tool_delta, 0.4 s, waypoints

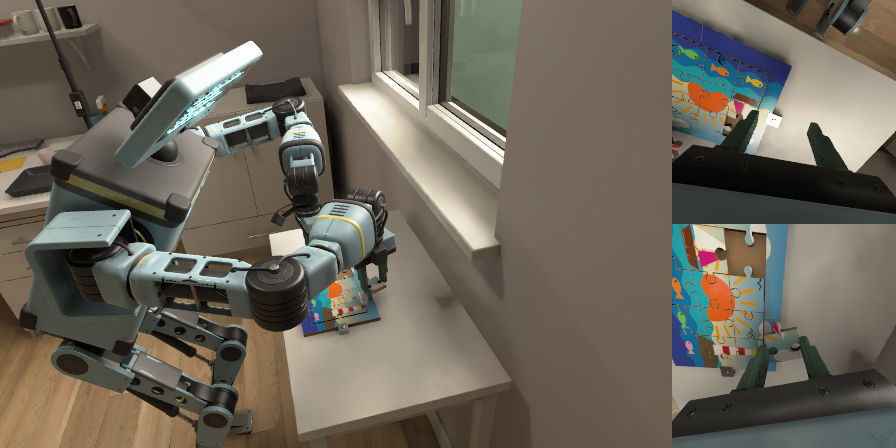R 25 689 810, 4 100 -3, 86 -2 51, 43. L -124 684 947, 0 100 -1, -37 1 93, 69. Base. Camera 743, -5 54 84, 100 9 0

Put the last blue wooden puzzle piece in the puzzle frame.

R570489499500501413493 L459593482500499479506 B500500500
